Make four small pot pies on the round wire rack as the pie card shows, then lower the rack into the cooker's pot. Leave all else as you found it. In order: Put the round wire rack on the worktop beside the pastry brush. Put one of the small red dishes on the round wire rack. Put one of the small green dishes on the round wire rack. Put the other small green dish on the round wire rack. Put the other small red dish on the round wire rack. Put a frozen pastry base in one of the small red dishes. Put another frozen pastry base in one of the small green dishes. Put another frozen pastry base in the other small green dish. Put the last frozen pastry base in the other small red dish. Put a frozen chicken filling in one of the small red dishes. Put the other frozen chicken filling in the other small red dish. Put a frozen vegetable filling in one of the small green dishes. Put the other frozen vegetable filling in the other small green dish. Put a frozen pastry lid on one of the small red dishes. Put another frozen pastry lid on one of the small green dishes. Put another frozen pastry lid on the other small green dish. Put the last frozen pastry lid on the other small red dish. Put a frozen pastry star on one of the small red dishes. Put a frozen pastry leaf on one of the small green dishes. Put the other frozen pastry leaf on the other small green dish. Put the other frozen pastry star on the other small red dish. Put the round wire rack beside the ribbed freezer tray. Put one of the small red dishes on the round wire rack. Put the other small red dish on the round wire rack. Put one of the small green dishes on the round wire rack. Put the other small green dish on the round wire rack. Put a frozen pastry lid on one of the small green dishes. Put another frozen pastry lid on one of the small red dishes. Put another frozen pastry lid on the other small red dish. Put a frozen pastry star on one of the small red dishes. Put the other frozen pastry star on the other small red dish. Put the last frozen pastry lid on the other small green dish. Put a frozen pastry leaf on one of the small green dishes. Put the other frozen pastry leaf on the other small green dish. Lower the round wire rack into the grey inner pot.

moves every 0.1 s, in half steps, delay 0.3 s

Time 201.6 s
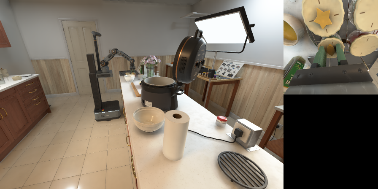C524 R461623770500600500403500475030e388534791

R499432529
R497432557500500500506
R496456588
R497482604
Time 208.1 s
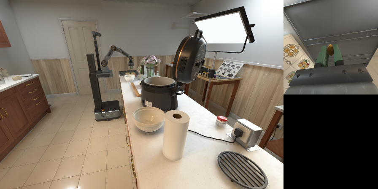C524 R450615814500600500403500476018e377521811

R492480398
R491482396
R489482396
R489486396
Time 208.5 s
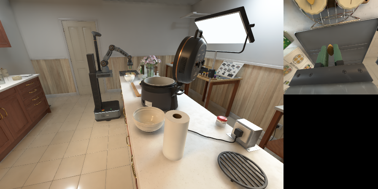C524 R448610793500600500403500476018e374519802

R489490396
R491496394
R491504396
R491520404500498498500
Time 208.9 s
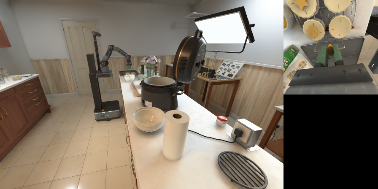C524 R445607770500600500403500476018e373520794

R492534416
R495542444498500500500
R497544472
R501530492
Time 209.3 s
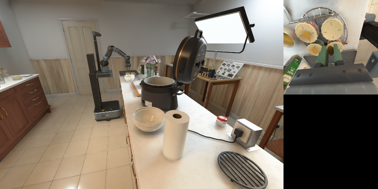C524 R443610750501600501403501475018e375524785

hold
hold
hold
hold
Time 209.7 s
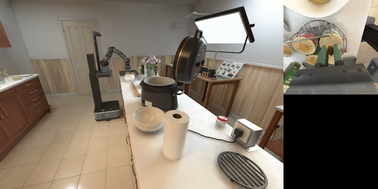C524 R443617746500600500403500475018e377527783

R500508500
R500516500
R500524502
R500526502
R498522500
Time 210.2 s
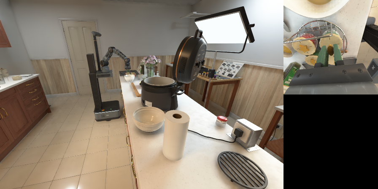C524 R443618746500600500403500475018e378527782

R500516500500500500511
hold
hold
R500500500
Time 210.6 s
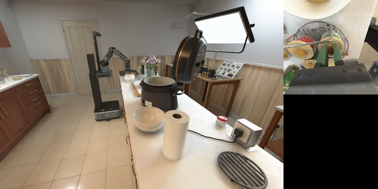C524 R443623747500600500403500475018e379529782

hold
hold
R498496500
R498474502
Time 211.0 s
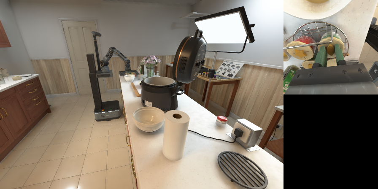C524 R443623747500600500403500475029e379529782

R497450509
R489436532
R477438558500500500517
R468454580
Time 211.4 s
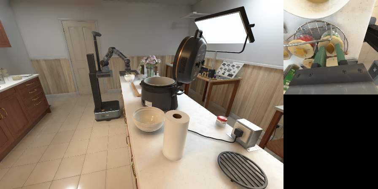C524 R443618747500600500403500475029e377527783

R464472593
R463490597
R461500599502502500500
R462506601
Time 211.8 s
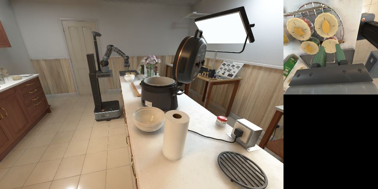C524 R437608763500600499403500475031e368517792

R462510601
R462514601
R461518599
R461520599
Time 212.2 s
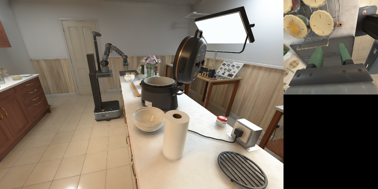C524 R429609784501600500403501476046e360512801

R463522599500502502500
R463524599
R464524601
R461524599502500500500
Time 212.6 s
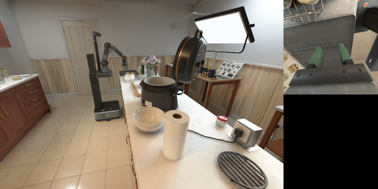C524 R421613805500600499403500477046e354510807

R463524599
R463526599
R463526599
R463524599
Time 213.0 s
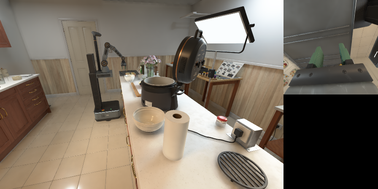C524 R413617826500600499403500477046e352509813

R461524599502502500500
R464526601
R464526601
R465524597
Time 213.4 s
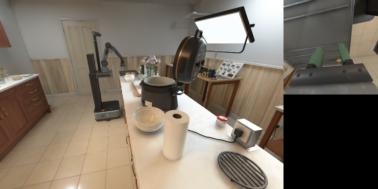C524 R405623846501600500403501478046e353510820

R466522591
R472518577
R477514560
R487508534
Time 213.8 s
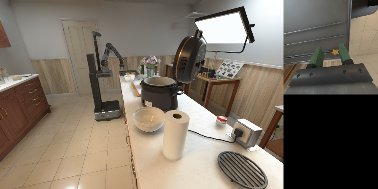C524 R398628866501600500402501478046e355513830

hold
hold
R502500500
hold
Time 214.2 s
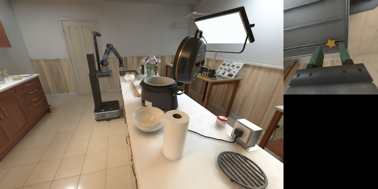C524 R395630875501600500402501478046e356515835

hold
R502516500
R502530500
R502534500
R500530500500500502500
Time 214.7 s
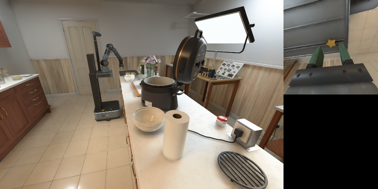C524 R395630875501600500402501478046e356516835

R500524498
R500516500
R500510500
R500506500
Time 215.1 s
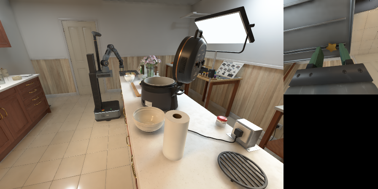C524 R395637874500600500402500478046e360519838

hold
hold
R500500500500500500478
hold
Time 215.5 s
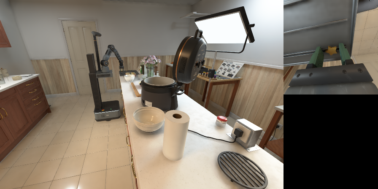C524 R395639874500600500402500478046e361519839

hold
hold
hold
hold
R500498498
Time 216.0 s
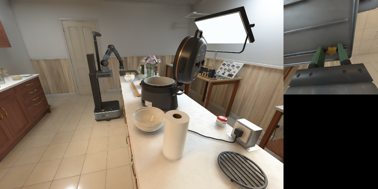C524 R395639874500600500402500478032e361519839

R503482491
R509466478
R519460452
R531464426
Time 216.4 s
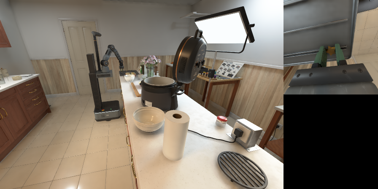C524 R395637874500600500402500478027e360519838

R538466409
R541466404498498498500
R541468400
R540470398
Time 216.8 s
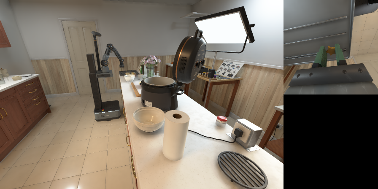C524 R401629860500600501402500478026e358514828

R543470400500500500500
R543470400
R543470400
R543470400
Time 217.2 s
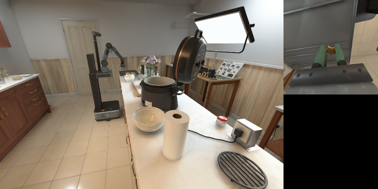C524 R409623839500600501403500477027e355511818

R540472398498498500500
R542472398
R542474398
R544476398
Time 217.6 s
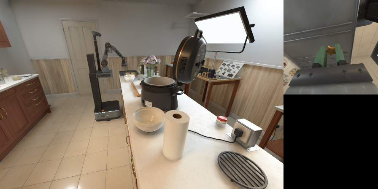C524 R418616818500600501403500477027e355510811

R544478398
R544480398
R544486396
R542492396
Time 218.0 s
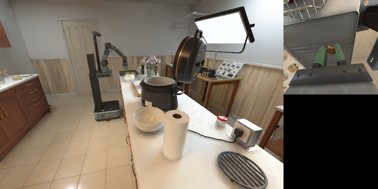C524 R427611797500600501403500476027e358511805

R543506400
R538520409
R528534437498498500500
R515542467
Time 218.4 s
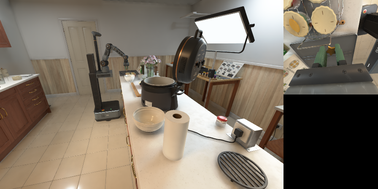C524 R435609775500600501403500476027e366515797

R506530489
hold
hold
R500500500
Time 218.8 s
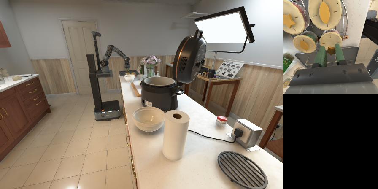C524 R439617766499600500403499475027e373520792

R500502500
R500508500
R500514500
R500522500
R500528500
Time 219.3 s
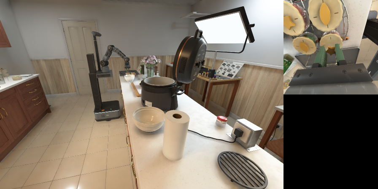C524 R439617766500600500403500475027e373520792

R500524500
R500516500500500498514
hold
hold
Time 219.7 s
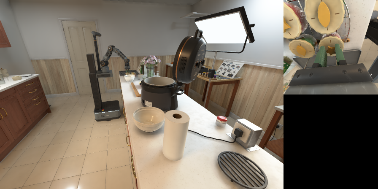C524 R439622766499600500403499475027e375522791

R500500500
hold
hold
hold
hold
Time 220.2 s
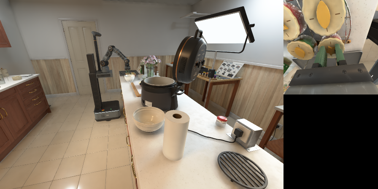C524 R439623766500600500403500475027e375522791

R500496500
R500474502500498500500
R500452502500492500500
R497448507500480500500
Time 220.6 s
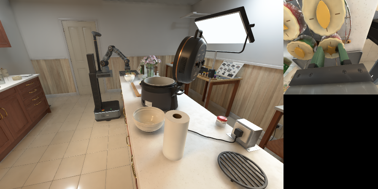C524 R439623766500600500403500475041e375522791

R498458511500468502500
R498472512500462502500
R498480511500462500500
R496488511500462500500
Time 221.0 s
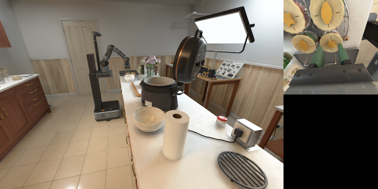C524 R439614767501600500406500466041e371519793

R496490513500462500500
R498492512500462500500
R498494511500462500500
R498496511500462500500
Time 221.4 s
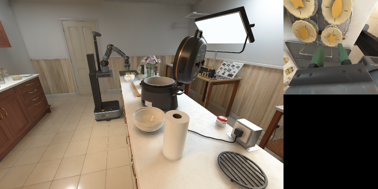C524 R438610770500600500419500441041e369517795

R498498512500464500500
R498498512500464500500
R498498511500462500500
R496498511500462500500
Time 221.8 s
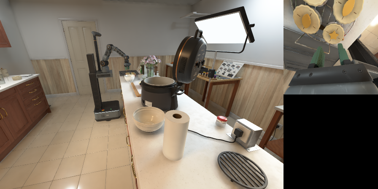C524 R438609772500600500439500421041e368516796

R496500513500462500500
R498500512500462500500
R498498512500462500500
R498498511500462500500
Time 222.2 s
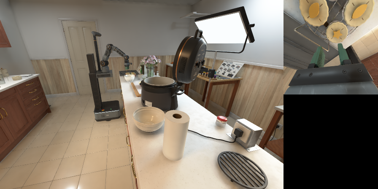C524 R437609774500600500463500407041e367516797

R498498511500462500500
R498500512500464502500
R496500513500464500500
R496500513500462500500
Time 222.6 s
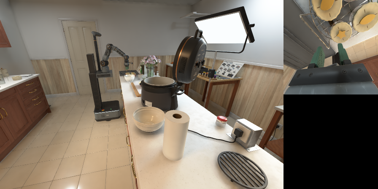C524 R436609777501600500491500400041e366515798

R498498511500464500500
R499498506500478500500
hold
R500500500
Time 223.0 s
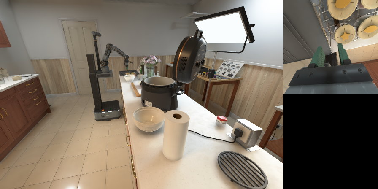C524 R436609780500600500518500402041e365515799

hold
R502504500500500500470
R504514499500504500500
R508528499500506500500
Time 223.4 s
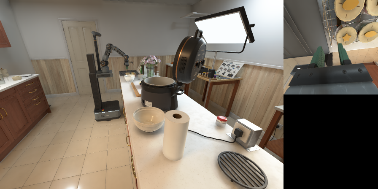C524 R436608780500600500524500403041e365515799

R508534499
R502536500500502500500
R498542502
R498548502
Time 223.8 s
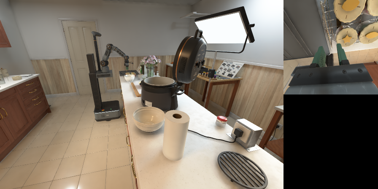C524 R437612780500600500522500402026e368516798

R500546502
R500536502
R500524502
R500516500
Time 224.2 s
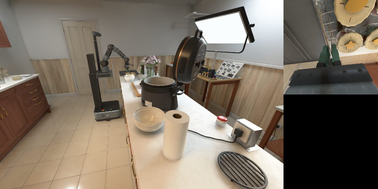C524 R437622780500600500521500402011e373519797

hold
hold
R500498500500500500490
hold
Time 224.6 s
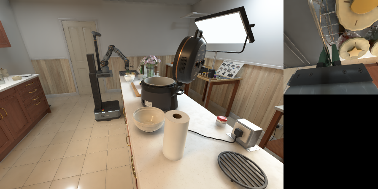C524 R437627781500600500521500402011e375521797

R500500500
hold
hold
hold
hold
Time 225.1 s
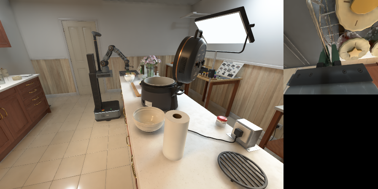C524 R437626780500600500522500402004e375521797

R500494502
R500488502
R498476502
R498468500
R500466502
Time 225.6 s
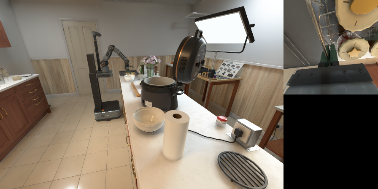C524 R437626781500600501521501402004e374520797

R501464504
R502472502
hold
R500494498
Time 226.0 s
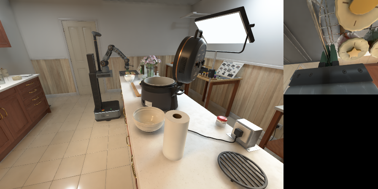C524 R436621782498600503521503402004e372519797

hold
R500492500493500495500
R500486500491500495500
R500480500491500495500
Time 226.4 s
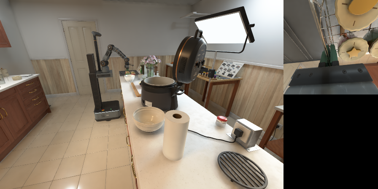C524 R436619782498600503521503402004e371518798

R500470500491500493500
R500464502
R499456504
R499450506
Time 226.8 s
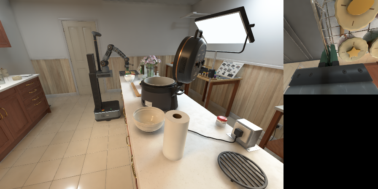C524 R436617782500600501521501402004e369517798

R499442508
R498434512
R497428517493502497500
R495424521
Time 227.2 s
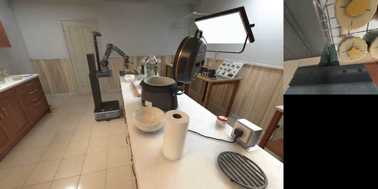C524 R436608784500600501521501402004e365514800

R496424527
R495426531496502499500
R494432535
R494436539498502498500
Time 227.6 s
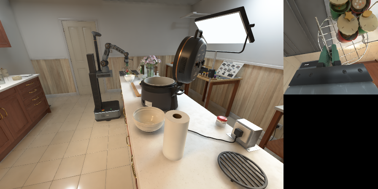C524 R436593788501600499520499402011e357511803

R495438545498504498500
R494440550
R491446554498502500500
R489448557
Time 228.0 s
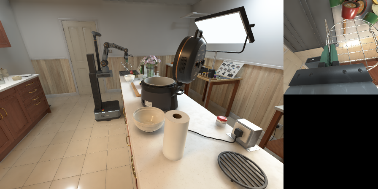C524 R435578796502600498518498402005e351509806

R491452560500502500500
R490456562500502500500
R490460564500502500500
R491462568500502500500
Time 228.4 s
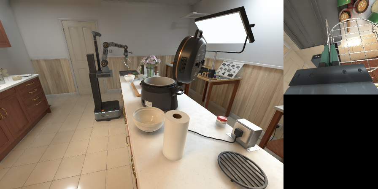C524 R433567808502600498516498401004e347508808

R489466571
R489470569498502500500
R490476564
R491480560
